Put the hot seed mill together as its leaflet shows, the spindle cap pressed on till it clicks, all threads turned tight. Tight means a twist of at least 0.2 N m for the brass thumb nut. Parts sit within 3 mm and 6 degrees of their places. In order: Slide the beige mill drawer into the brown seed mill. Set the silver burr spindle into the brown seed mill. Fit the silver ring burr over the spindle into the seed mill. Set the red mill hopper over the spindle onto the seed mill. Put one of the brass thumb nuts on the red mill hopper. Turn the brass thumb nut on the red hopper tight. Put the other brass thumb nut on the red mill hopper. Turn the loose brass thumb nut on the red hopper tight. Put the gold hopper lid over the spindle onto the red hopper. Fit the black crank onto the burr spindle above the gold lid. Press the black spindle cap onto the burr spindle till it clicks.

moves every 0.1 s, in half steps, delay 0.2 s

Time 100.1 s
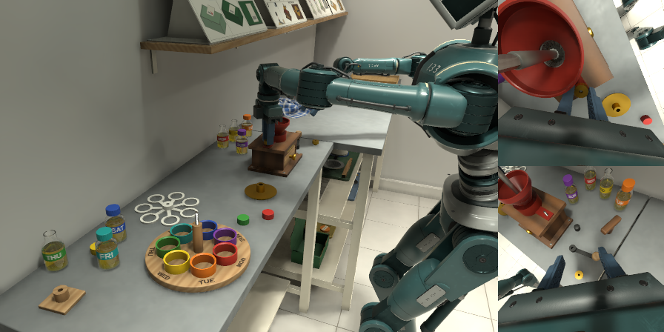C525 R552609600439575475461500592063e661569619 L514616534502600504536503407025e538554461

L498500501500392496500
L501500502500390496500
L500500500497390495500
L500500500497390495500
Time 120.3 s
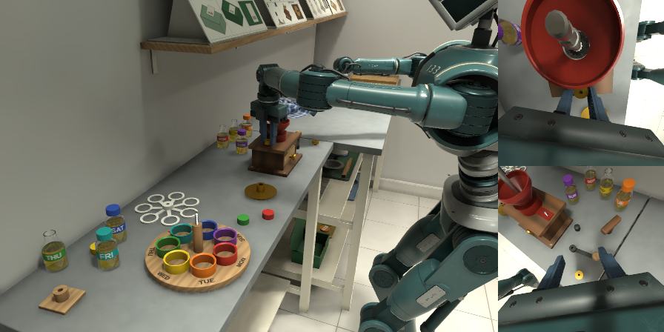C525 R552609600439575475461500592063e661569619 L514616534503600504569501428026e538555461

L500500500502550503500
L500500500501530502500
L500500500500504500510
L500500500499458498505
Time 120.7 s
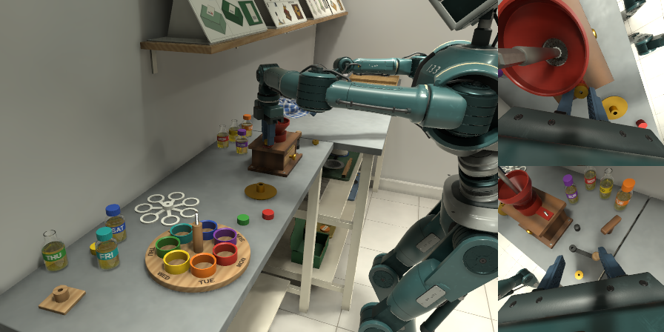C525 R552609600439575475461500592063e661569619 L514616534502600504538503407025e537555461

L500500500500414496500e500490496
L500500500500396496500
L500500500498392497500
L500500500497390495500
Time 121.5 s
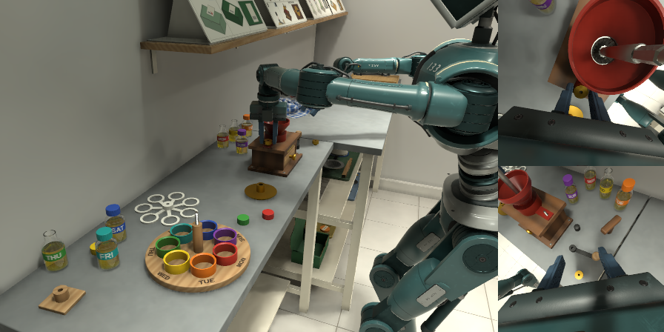C525 R552609600439575475461500592063e661569619 L514616534502600505600498507030e537553460

L500500500499482498490
L500500500500520500500
L501500502501544502500
L500500500502554503500
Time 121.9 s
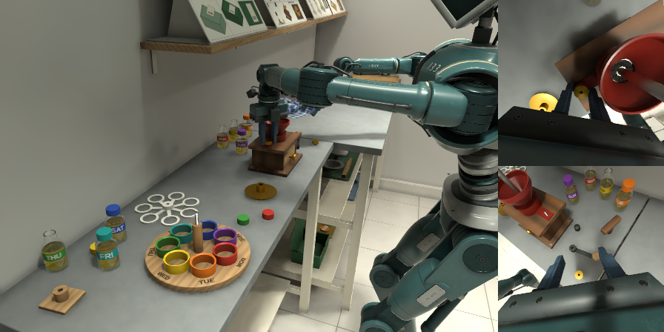C525 R552609600439575475461500592063e661569619 L514616534502600504591496541025e538553461

L500500500501556502500
L500500500501558502492
L500500500501558502500
L500500500501556502500
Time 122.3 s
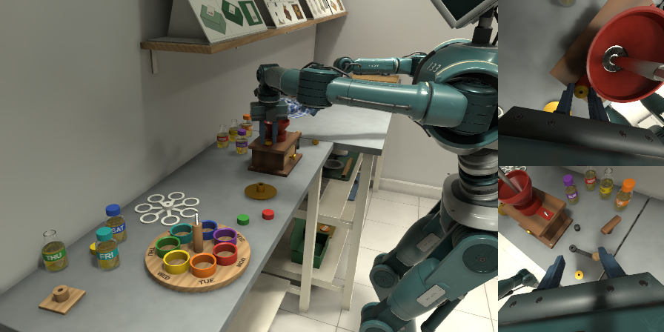C525 R552609600439575475461500592063e661569619 L514616534502600504600498503026e538554461

L500500500502554503500
L500500500502554503504
L500500500501554502500
L500500500501558502500
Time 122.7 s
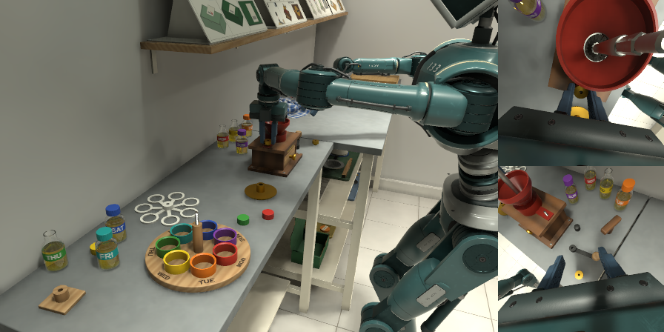C525 R552609600439575475461500592063e661569619 L514616534502600505593500462025e537554460

L500500500500558504500
L500500500500556504500
L500500500501556502500
L500500500501556502500
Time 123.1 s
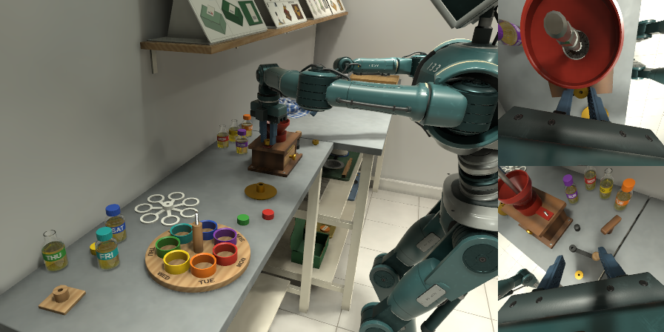C525 R552609600439575475461500592063e661569619 L514616534502600504569502428026e537555461

L500500500502550503500
L500500500502530503500
L500500500501504502510
L498500501499458498505
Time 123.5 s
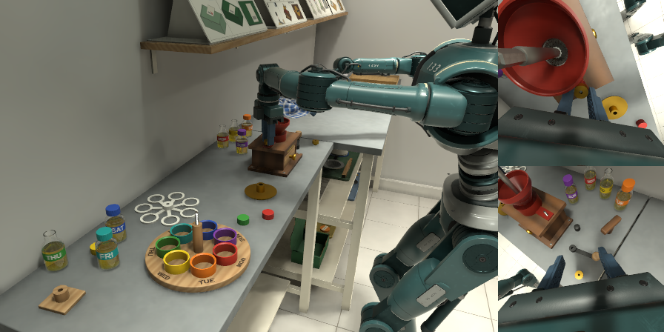C525 R552609600439575475461500592063e661569619 L515616534502600504537503407025e537555460

L498500501500414496500e500490504
L500500500499394494500
L502500499497392495500
L500500500497392495500
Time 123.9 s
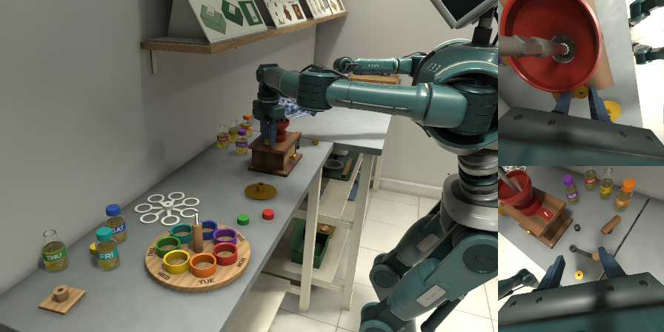C525 R552609600439575475461500592063e661570619 L514616534502600505572502431030e538554461

L500500500497390495500
L500500500500390496500
L500500500500398496500
L500500500498436497500
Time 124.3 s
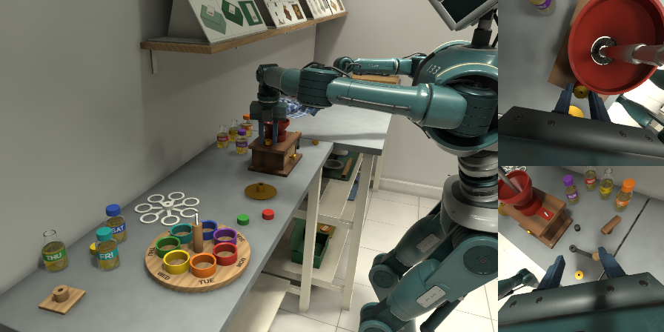C525 R552609600439575475461500592063e661569619 L514616534502600504600498507030e538553461

L500500500
hold
hold
L500500500501524502490
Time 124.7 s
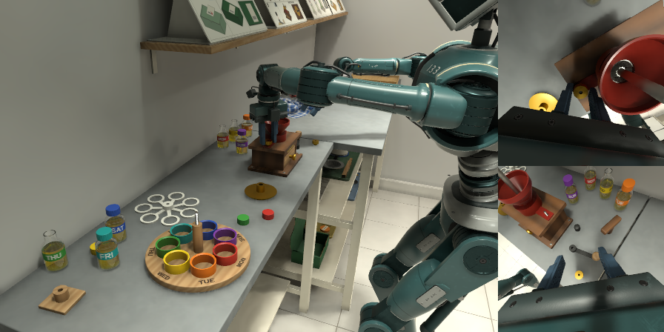C525 R552609600439575475461500592063e661569619 L514616534502600504590496544030e538553461

L500500500501546502500
L500500500501554502500
L500500500502554503500
L500500500501540502492
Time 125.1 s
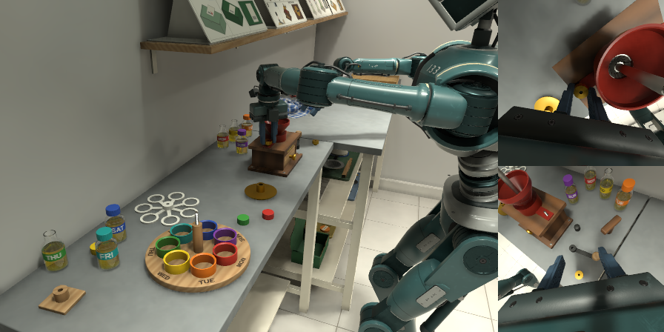C525 R552609600439575475461500592063e661569619 L514616534502600504597497523026e538553461

L500500500500526500500
L500500500500522500500
L500500500501520502500
L500500500501518502500
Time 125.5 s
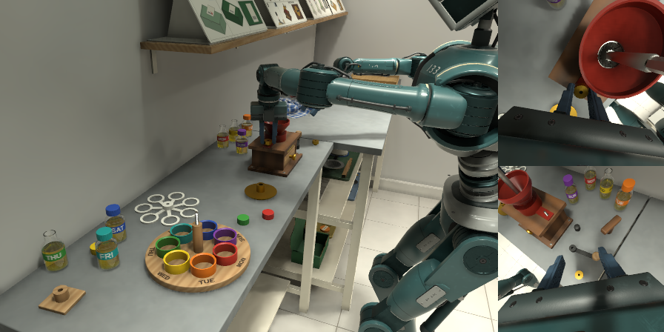C525 R552609600439575475461500592063e661569619 L514616534502600504600498497026e538554461

L500500500500518500500
L500500500500518500500
L500500500500518500500
L500500500500518500500
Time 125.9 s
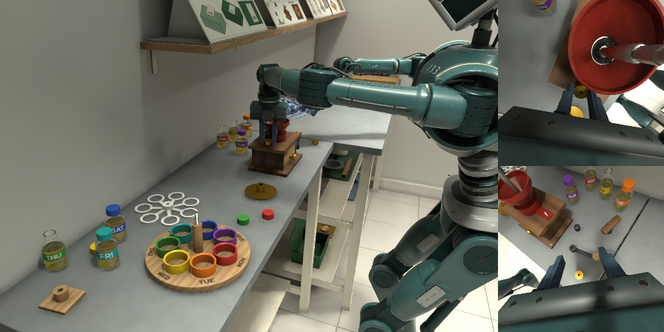C525 R552609600439575475461500592063e661569619 L514616534502600504598499483026e538554461

L500500500501518502504
L500500500501518502500
L500500500500520500500
L500500500500532500500
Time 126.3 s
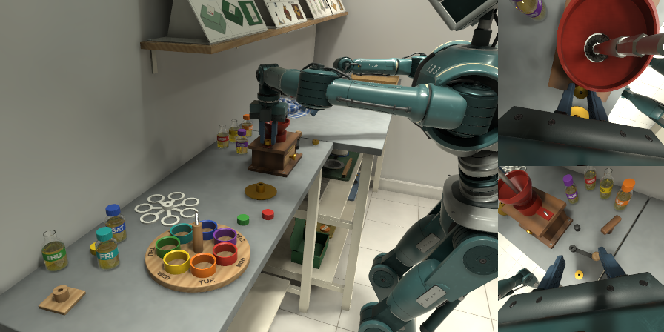C525 R552609600439575475461500592063e661569619 L514616534502600504595500469025e538554460

L500500500501548502500
L500500500502556503500
L500500500500488500500
hold
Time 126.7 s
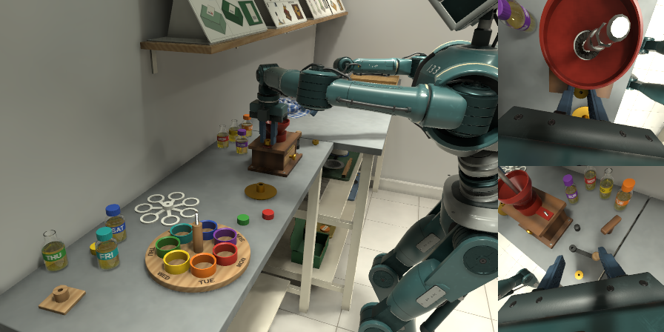C525 R552609600439575475461500592063e661569619 L514616534502600504583501444026e537555460

hold
hold
hold
L500500500500500500510
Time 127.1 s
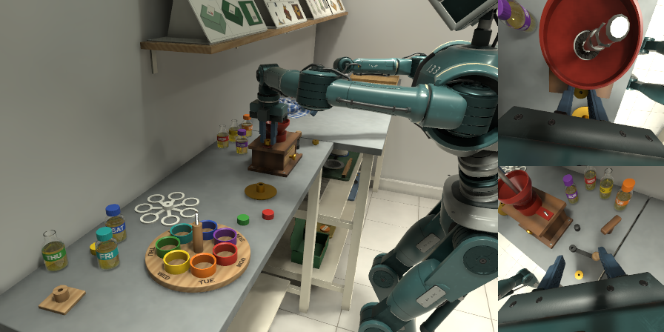C525 R552609600439575475461500592063e661569619 L514616534502600504588500453025e538555461

L500500500500500500505
hold
hold
L500500500500498500500
L500500500500492500500
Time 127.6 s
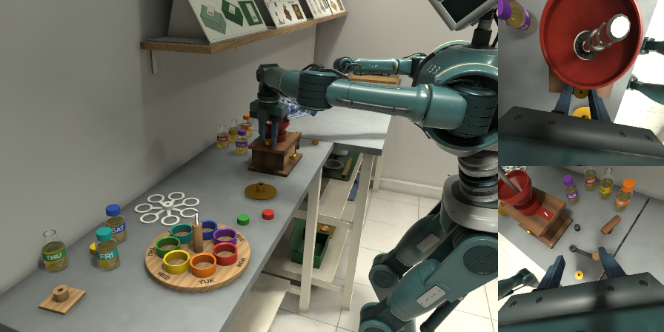C525 R552609600439575475461500592063e661569619 L514616534502600504589500453030e538555461

L500500500499484498500
L500500500499474498500
L500500500499468498500
L500500500499464498500
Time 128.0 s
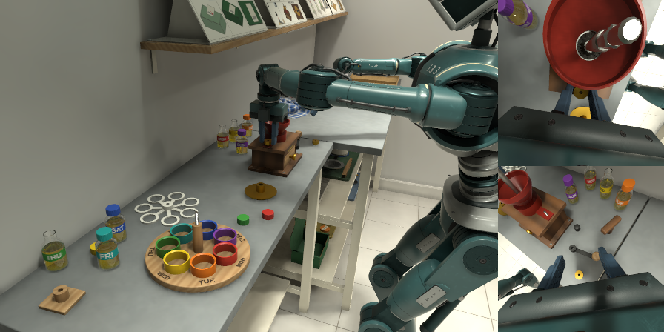C525 R552609600439575475461500592063e661569619 L514616534502600504592499462030e538555461

L500500500499464498500
L500500500499464498500
L500500500500464500500
L500500500500466500500
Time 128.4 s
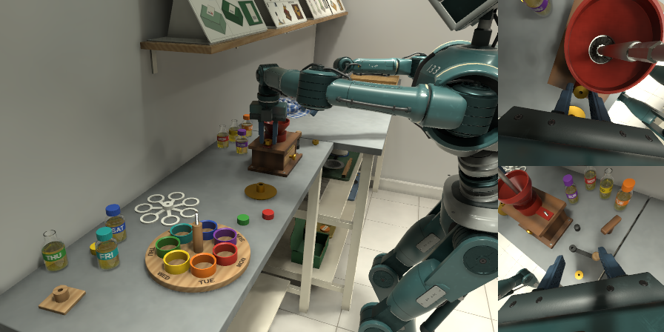C525 R552609600439575475461500592063e661569619 L514616534502600504599498488030e538554461

L500500500499466498500
L500502500501464497500
L500502500499464498500
L499500498499466498500
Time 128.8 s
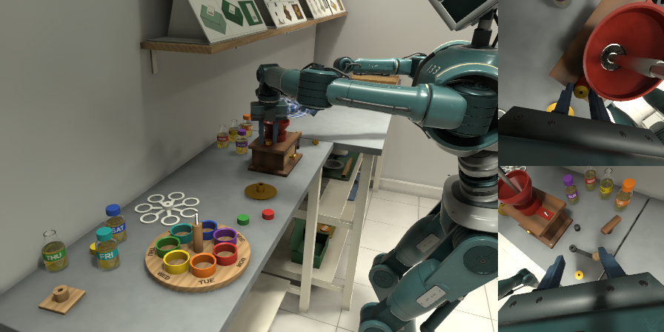C525 R552609600439575475461500592063e661569619 L514616534502600504599497515030e538554461

L498500501499470498500
L500500500499476498500
L500500500500484500500
L500500500
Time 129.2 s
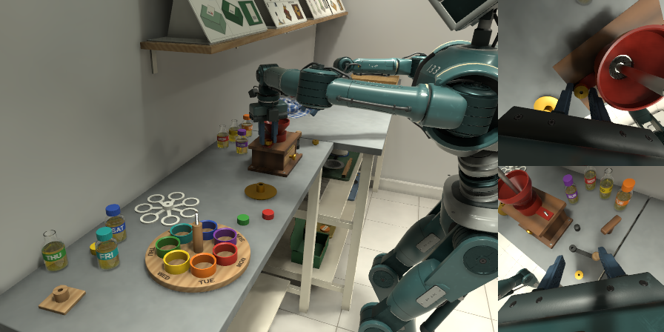C525 R552609600439575475461500592063e661569619 L514616534502600504592496539030e538554461

L500500500500504500490
L500500500500524500500
L500500500501546502500
L500500500502554503500
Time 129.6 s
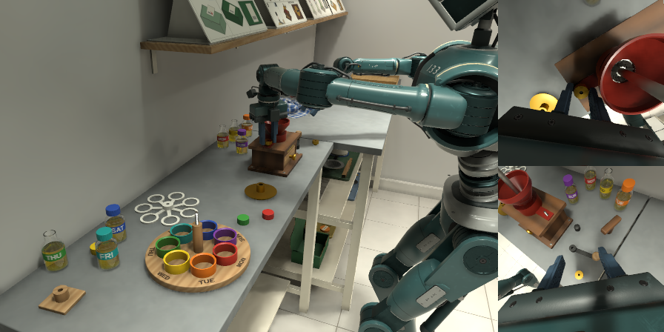C525 R552609600439575475461500592063e661569619 L514616534502600504592496540026e538554461

L500500500501552502500
L500500500501540502492
L500500500501526502500
L500500500500520500500
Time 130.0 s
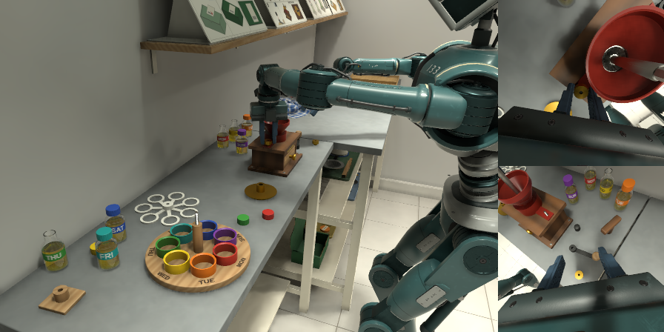C525 R552609600439575475461500592063e661569619 L514616534502600504600498504026e538554461

L500500500500520500500
L500500500500520500500
L500500500501522502500
L500500500501534502500
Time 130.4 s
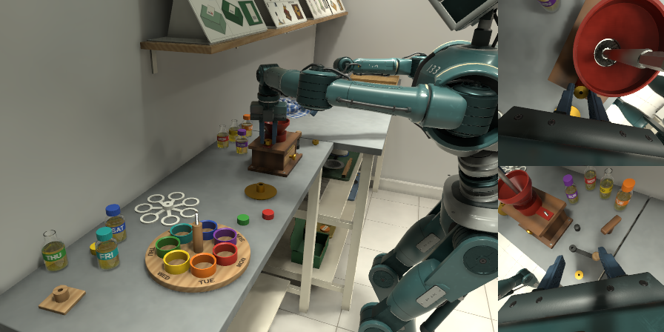C525 R552609600439575475461500592063e661569619 L514616534502600504599499489026e538555461

L499500498501548502500
L500500500501554502504
L498500501501554502500
L498500501502558503500
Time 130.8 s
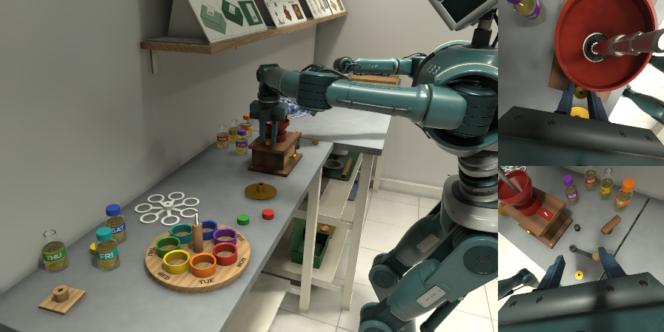C525 R552609600439575475461500592063e661569619 L514616534502600504592500461025e537555460

L498500501502554503500
L498500501501540502500
L498500501501526502500
L498500501501520502500
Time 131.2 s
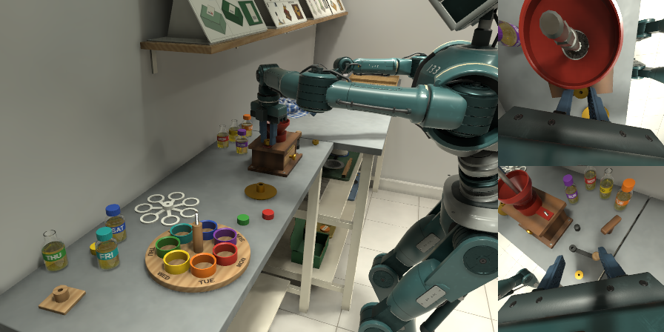C525 R552609600439575475461500592063e661569619 L514616534502600504570501429026e538556461

L498500501501518502500
L500500500501518502500
L501500502501522502500
L500500500502534503500
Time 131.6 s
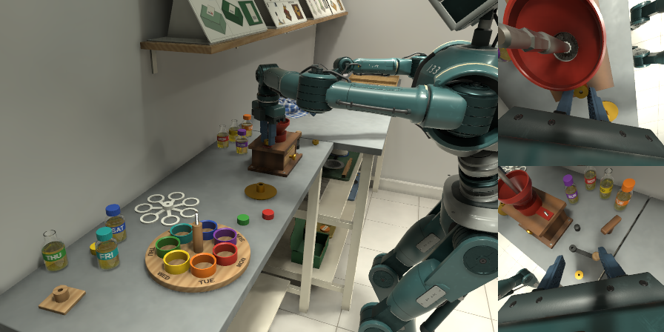C525 R552609600439575475461500592063e661569619 L514616534503600504558502419026e537556461

L498500501502542503500
L498500501501528502500
L501500502500500500510
L501500502499452498505
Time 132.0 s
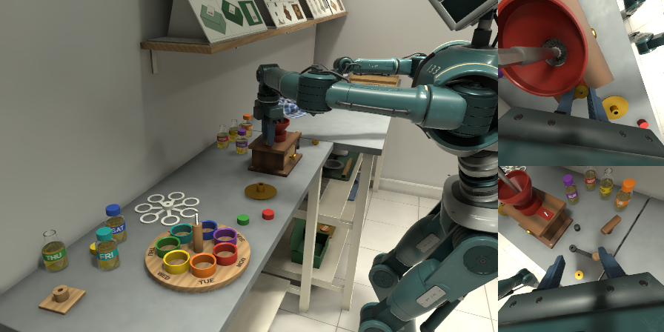C525 R552609600439575475461500592063e661569619 L514616534502600504537503407025e537556461

L500500500498410497500e501492497
L499500498500394496500
L500500500500392496500
L500500500497390495500
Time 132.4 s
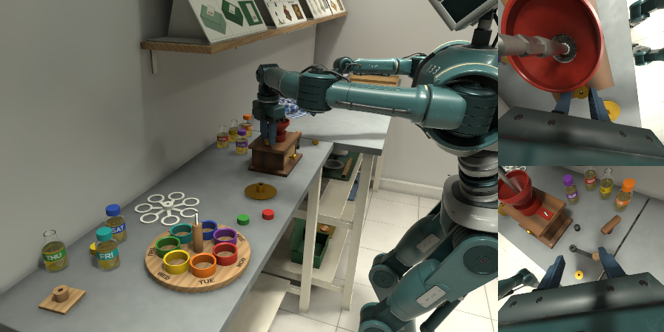C525 R552609600439575475461500592063e661569619 L514616534502600504573501432030e537555460

L500500500497390495500
L500500500499392494500
L500500500500402496500
L500500500499440498500
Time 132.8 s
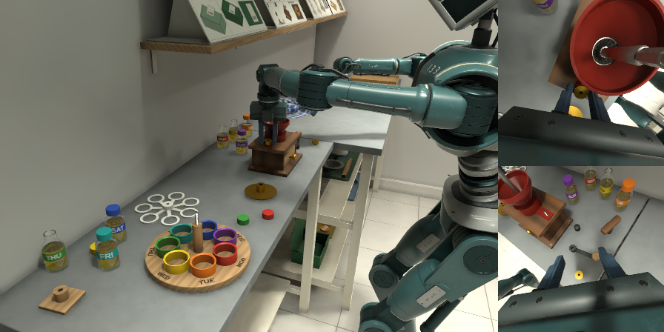C525 R552609600439575475461500592063e661569619 L514616534502600504600498508030e538554461

L500500500499486498490
L500500500500524500500
L500500500501546502500
L500500500502554503500
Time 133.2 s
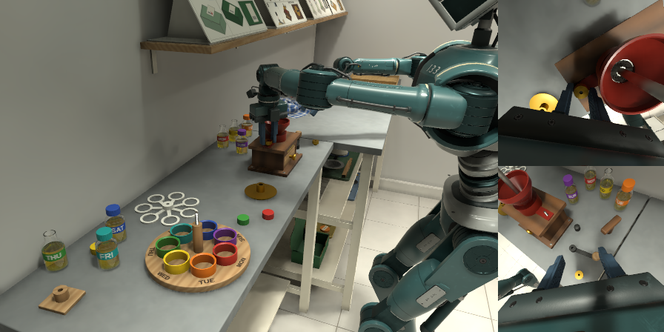C525 R552609600439575475461500592063e661569619 L514616534502600504592496540025e538554461

L500500500501552502493
L500500500501540502500
L500500500501528502500
L499500498500522500500
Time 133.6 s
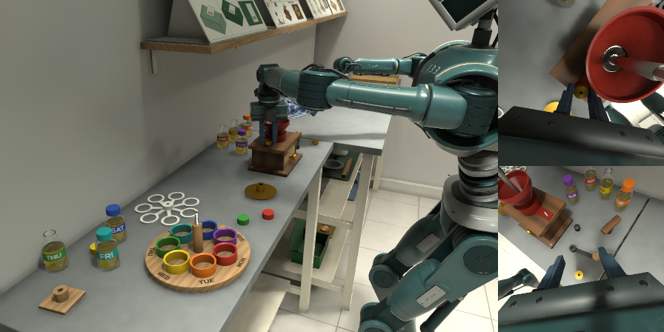C525 R552609600439575475461500592063e661569619 L514616534502600504600498505026e538555461

L499500498500518500500
L500500500500518500500
L500500500501522502500
L500500500501536502500e501494497
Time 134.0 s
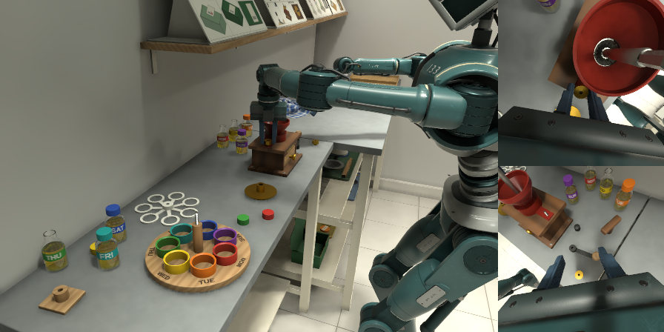C525 R552609600439575475461500592063e661569619 L514616534502600504599499489026e537555461

L500500500501548502500
L498500501501554502504
L498500501501554502500
L500500500500556504500
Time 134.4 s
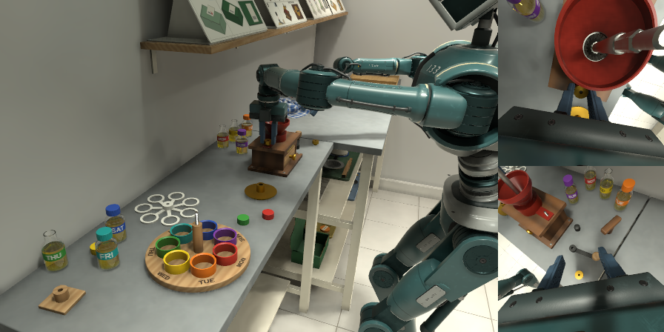C525 R552609600439575475461500592063e661569619 L514616534502600505592500461025e538555461

L498500501500554504500
L498500501501540502500
L498500501501526502500
L498500501501520502500
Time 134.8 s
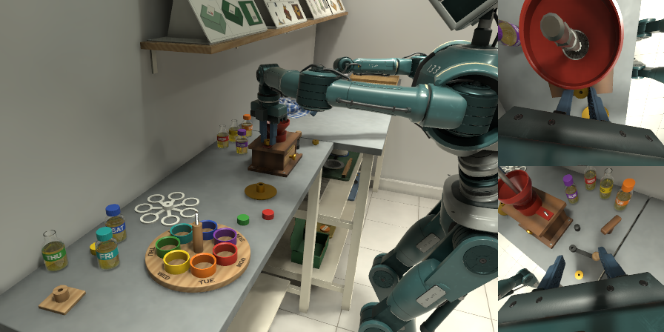C525 R552609600439575475461500592063e661569619 L514616534502600504570501429026e538555461

L498500501501518502500
L498500501501518502500
L500500500501522502500
L500500500502534503500
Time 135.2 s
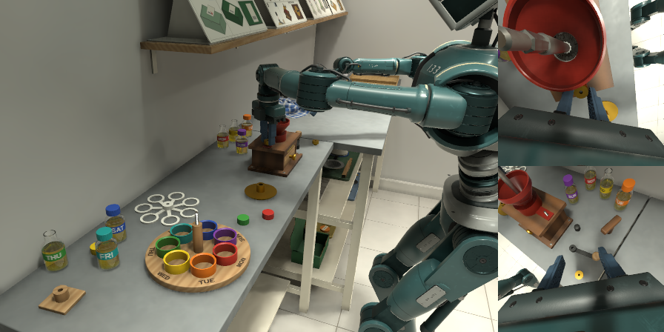C525 R552609600439575475461500592063e661569619 L514616534502600504558502419026e538555461

L501500502502542503500
L500500500501528502500
hold
hold
